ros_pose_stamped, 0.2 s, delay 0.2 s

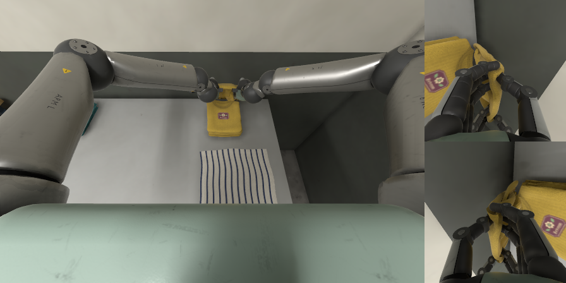R 744 -138 1003, 79 7 -61, -61 2 -79, 5, tips 0 -9 144, 23 0 143, 0 14 148, -23 7 146. L 747 -4 1003, 79 -9 -61, 61 -1 79, 6, tips 0 9 143, 23 -1 143, 0 -15 148, -23 -7 146. Base. Head 0 60. Camera 123 -1 1551, 49 0 -87, 0 -100 0
right_pose: {position: {x: 0.7443, y: -0.1382, z: 1.0028}, orientation: {x: -0.640, y: 0.629, z: -0.288, w: 0.335}}
right_gripper: {position: 0.0052}
right_thumb: {thumb_x: 0.0000, thumb_y: -0.0088, thumb_z: 0.1435}
right_index: {index_x: 0.0230, index_y: -0.0005, index_z: 0.1426}
right_middle: {middle_x: 0.0000, middle_y: 0.0141, middle_z: 0.1479}
right_ring: {ring_x: -0.0230, ring_y: 0.0067, ring_z: 0.1458}
left_pose: {position: {x: 0.7474, y: -0.0042, z: 1.0033}, orientation: {x: 0.653, y: 0.616, z: 0.283, w: 0.338}}
left_gripper: {position: 0.0056}
left_thumb: {thumb_x: 0.0000, thumb_y: 0.0085, thumb_z: 0.1433}
left_index: {index_x: 0.0230, index_y: -0.0014, index_z: 0.1431}
left_middle: {middle_x: 0.0000, middle_y: -0.0148, middle_z: 0.1477}
left_ring: {ring_x: -0.0230, ring_y: -0.0070, ring_z: 0.1455}
base: {forward: 0.0000, left: 0.0000, turn_left: 0.000}
head: {pan: 0.001, tilt: 1.050}

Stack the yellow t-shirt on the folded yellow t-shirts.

right_pose: {position: {x: 0.7329, y: -0.1379, z: 0.9914}, orientation: {x: -0.638, y: 0.628, z: -0.291, w: 0.338}}
right_gripper: {position: 0.0000}
right_thumb: {thumb_x: 0.0000, thumb_y: 0.0112, thumb_z: 0.1325}
right_index: {index_x: 0.0230, index_y: -0.0020, index_z: 0.1409}
right_middle: {middle_x: 0.0000, middle_y: -0.0035, middle_z: 0.1408}
right_ring: {ring_x: -0.0230, ring_y: -0.0043, ring_z: 0.1408}
left_pose: {position: {x: 0.7361, y: -0.0038, z: 0.9920}, orientation: {x: 0.650, y: 0.616, z: 0.283, w: 0.344}}
left_gripper: {position: 0.0000}
left_thumb: {thumb_x: 0.0000, thumb_y: -0.0104, thumb_z: 0.1329}
left_index: {index_x: 0.0230, index_y: 0.0014, index_z: 0.1414}
left_middle: {middle_x: 0.0000, middle_y: 0.0025, middle_z: 0.1406}
left_ring: {ring_x: -0.0230, ring_y: 0.0026, ring_z: 0.1415}
base: {forward: 0.0000, left: 0.0002, turn_left: 0.000}
head: {pan: 0.002, tilt: 1.047}
